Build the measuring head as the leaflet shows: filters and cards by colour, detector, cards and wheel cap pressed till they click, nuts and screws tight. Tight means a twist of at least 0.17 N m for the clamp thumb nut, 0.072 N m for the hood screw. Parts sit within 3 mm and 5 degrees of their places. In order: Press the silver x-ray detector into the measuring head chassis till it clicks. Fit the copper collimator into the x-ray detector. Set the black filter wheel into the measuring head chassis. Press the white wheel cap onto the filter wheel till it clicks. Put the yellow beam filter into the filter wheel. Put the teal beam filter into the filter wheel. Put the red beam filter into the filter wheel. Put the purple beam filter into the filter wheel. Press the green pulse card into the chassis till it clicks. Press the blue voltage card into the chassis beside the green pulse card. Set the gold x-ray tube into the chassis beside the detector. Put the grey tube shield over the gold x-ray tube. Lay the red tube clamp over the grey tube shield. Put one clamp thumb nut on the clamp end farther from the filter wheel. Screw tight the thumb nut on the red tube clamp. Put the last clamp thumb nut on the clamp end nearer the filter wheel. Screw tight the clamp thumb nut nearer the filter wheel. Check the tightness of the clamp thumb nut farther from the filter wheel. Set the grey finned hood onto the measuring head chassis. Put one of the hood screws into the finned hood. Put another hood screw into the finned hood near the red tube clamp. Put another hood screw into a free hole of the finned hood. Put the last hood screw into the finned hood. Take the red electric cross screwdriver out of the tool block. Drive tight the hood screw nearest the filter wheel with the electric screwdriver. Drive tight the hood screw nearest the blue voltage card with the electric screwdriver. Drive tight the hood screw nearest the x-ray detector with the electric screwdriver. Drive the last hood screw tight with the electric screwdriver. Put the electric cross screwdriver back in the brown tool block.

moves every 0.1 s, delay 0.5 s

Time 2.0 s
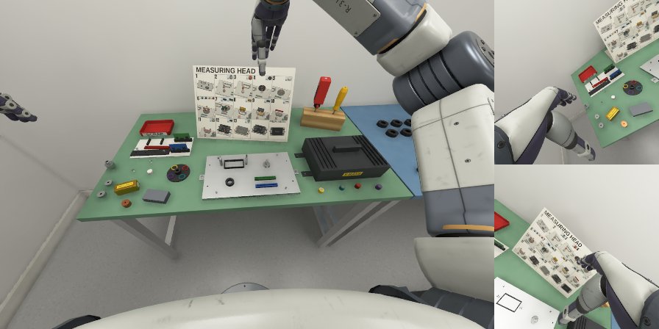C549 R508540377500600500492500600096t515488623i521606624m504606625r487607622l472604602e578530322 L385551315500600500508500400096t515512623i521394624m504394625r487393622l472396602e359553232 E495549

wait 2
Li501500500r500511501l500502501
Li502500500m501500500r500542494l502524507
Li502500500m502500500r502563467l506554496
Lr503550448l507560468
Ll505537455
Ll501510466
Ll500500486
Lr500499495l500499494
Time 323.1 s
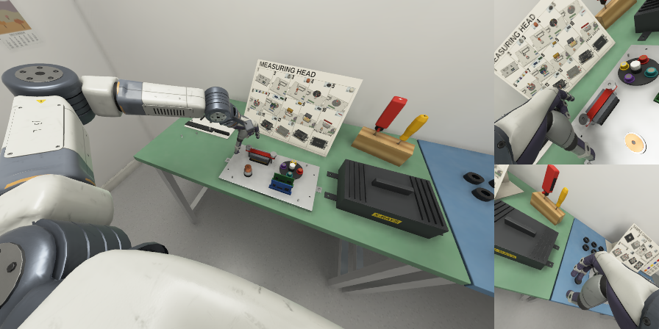C549 R638582270499600500557500582027t515526625i524568625m507568625r490540566l479540560e625565173 L500608373500600500431500427072t515512623i515394624m506457574r490460566l478461559e405542333 E523549

B503560522
B505555521
B505548518
B504539515
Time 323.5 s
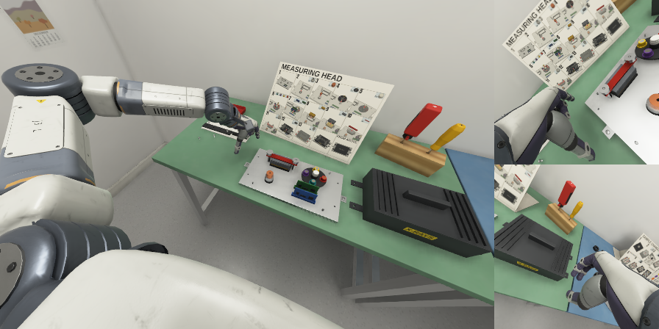C549 R639582270500600500557500582027t515526625i524568625m507568625r490540566l479540560e628565170 L500609373500600500431500427072t515512623i515394624m506457574r490460566l478461559e410542331 E523549

B503527510
B501512505
hold
hold
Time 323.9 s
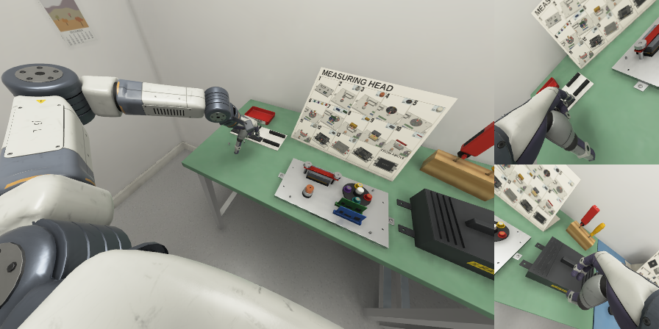C549 R639582269500600500557500582027t515526625i524568625m507568625r490540566l479540560e626565172 L501609373500600500431500427072t515512623i515394624m506457574r490460566l478461559e406542332 E523549

hold
hold
hold
hold
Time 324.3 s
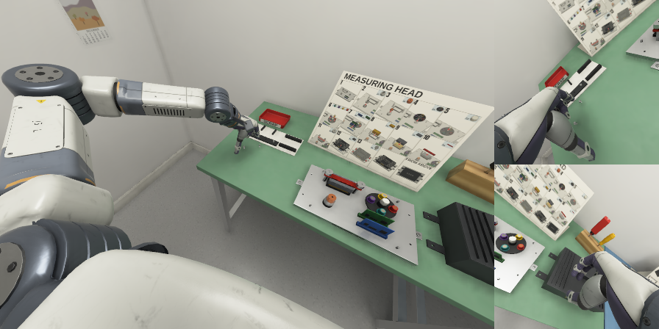C549 R639582270500600500557500582027t515526625i524568625m507568625r490540566l479540560e626565172 L501609373500600500431500427072t515512623i515394624m506457574r490460566l478461559e406542332 E523549

hold
hold
E488500
E462500
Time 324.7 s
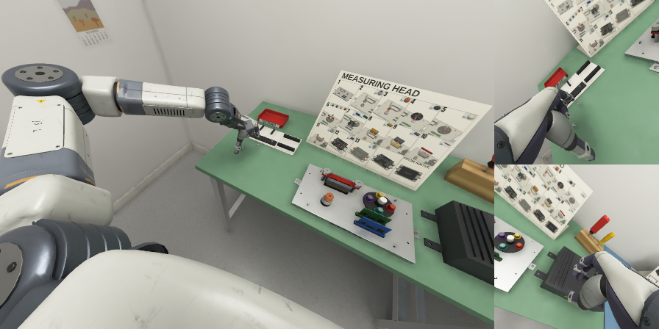C549 R639582270500600500557500582027t515526625i524568625m507568625r490540566l479540560e626565172 L501609373500600500431500427072t515512623i515394624m506457574r490460566l478461559e406542332 E523549

E429500
E402500
E390500
E399500
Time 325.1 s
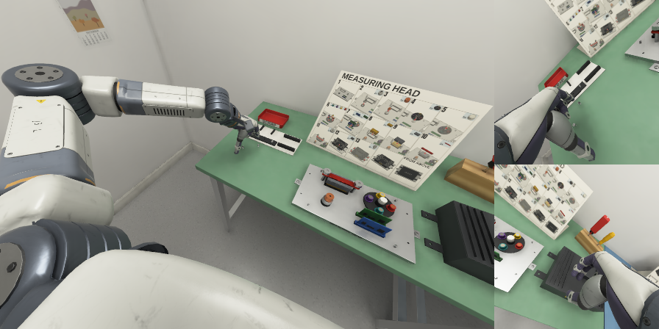C549 R638582271500600500556500583027t515526625i524568625m507568625r490540566l479540560e626565174 L499609373500600500432500427072t515512623i515394624m506457574r490460566l478461559e405542331 E522549

E426500
hold
hold
hold
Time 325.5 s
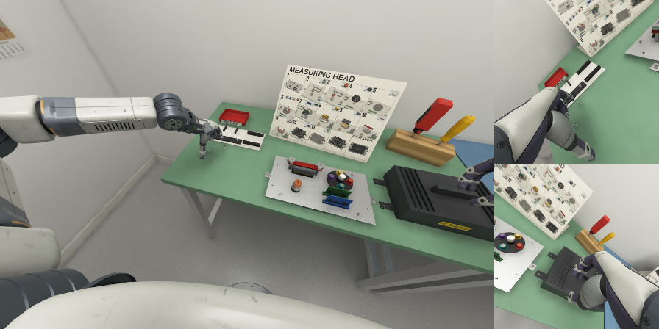C549 R617582317500600500523500597027t515526625i524568625m507568625r490540566l479540560e640565222 L450609364500600500462500407072t515512623i515394624m506457574r490460566l478461559e377542291 E502549

hold
hold
hold
hold
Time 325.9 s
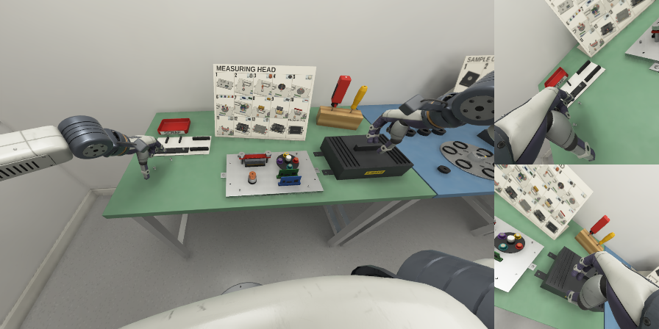C549 R592582344500600500498500600027t515526625i524568625m507568625r490540566l479540560e638565257 L419609347500600500486500401072t515512623i515394624m506457574r490460566l478461559e366542259 E487549

R505504506 L502501508500499500500t500484502i500511502
R511508514500499500500 L504501517500497500500t501483501i500512502
R517513523501498500500 L508502528500495500500t500486498i500515497
R522517530501497500500 L510503536500494500500t500492492i500511492
R526520534501497500500 L511504542500492500500t501489485i501514483e523498538
R528521536502498500500 L512503546500491500500t501491485i501511486e528499541
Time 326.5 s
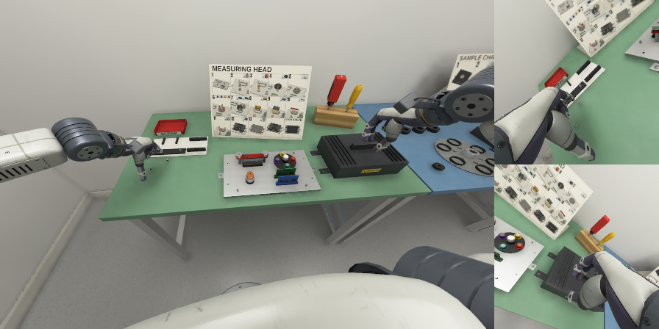C549 R593583346500600500497500600027t515526625i524568625m507568625r490540566l479540560e638565258 L419609349500600500488500401060t515504625i515401625m506457574r490460566l478461559e367542259 E487549

R528521536502498500500 L512502545500492500500t501489490i501510492e528501537
R525520531502498500500 L511503539500493500500t501489496i501510498e526503531
R516519521501498500500 L508502530501495501500t501489499i502512500
R508517510501499500500 L505502521501496501500t501491499i501506499
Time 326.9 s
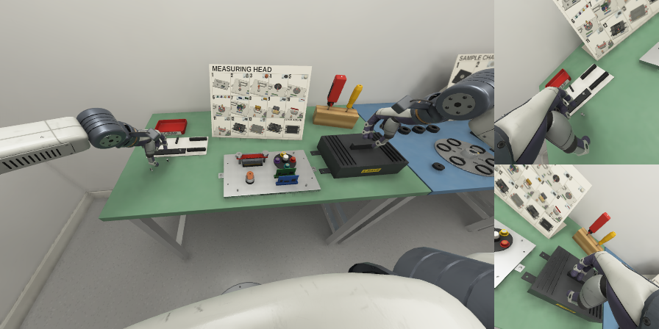C549 R603590359500600501493499600028t515526625i524568625m507568625r490540566l479540560e638562261 L423610365500600500499500400033t516487613i516421612m506457574r490460566l478461559e374541273 E487549

R503510503 L502501510i501505500
Lt500496500i500503500
Lt499503500i500503499
L499500500t500496497i501510495m500500498r500499498l501500498
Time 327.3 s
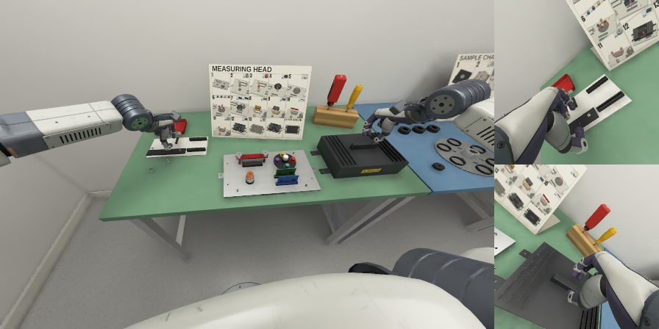C549 R611598370499600502491498600028t515526625i524568625m507568625r490540566l479540560e638559266 L427611379500600499507499400016t517476607i517432608m506457574r490460566l478461559e385543286 E487549

R500501500 Lt500499499i500502499m500499500r500499500l501500500
R500506500 Lt501493498i501506498m500500499r500500499l500500499
R499512500 Lt500500502i499496503m500500501r500500501l500500501
R499515500 Lm500500501
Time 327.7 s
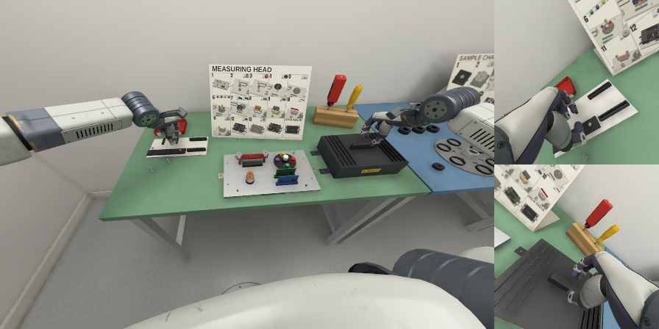C549 R612601371499600502491498600028t515526625i524568625m507568625r490540566l479540560e638559267 L428611382500600500509500400009t517470607i518437608m506457574r490460566l478461559e387543289 E487549

R500514500 Lr500500501
R500511500
R500507500 Li500499500
R500504500
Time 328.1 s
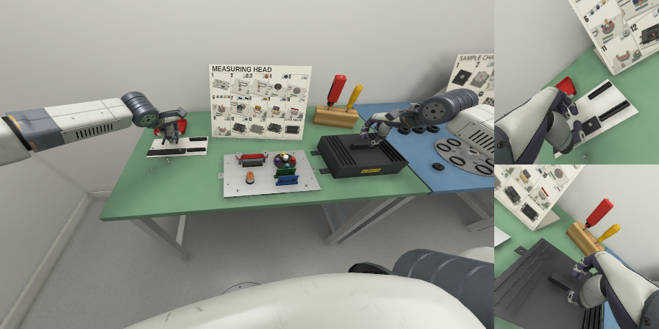C549 R612603371499600502491498600028t515526625i524568625m507568625r490540566l479540560e638559266 L428611382499600500509500400002t517466605i519442606m506457573r490460565l479461559e387543289 E487549

hold
hold
Rt500507499i500496500m500495500
hold
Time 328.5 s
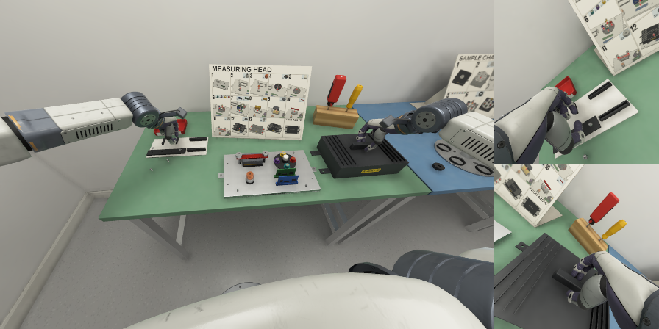C549 R611608371499600502491497600028t515526625i524568625m507568625r490540566l479540560e638559266 L428611382499600500509500400006t517468607i518438608m506456574r490460566l479461559e387543289 E487549

Ri500495500m500495500
Rt499503500i500495500m500495500
Rt499503500i500495500m500495500
Ri500495500m500497500
Rt500503499i499498499m499497499
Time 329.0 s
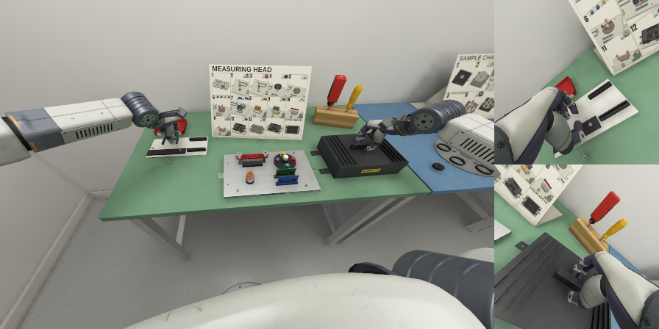C549 R612609371499600503491497600022t516529624i524566625m507566625r490540566l479540560e638559266 L428611382499600500509500400006t517468607i518438608m506456574r490460566l479461559e387543289 E487549

Rt501512496i499494498m499493497r500500498l500500498
Rt502521492i498490496m499489495r500500497
Rt503522491i498489496m499488494l501500497
R500499500t503522491i498488496m499488494r500500497
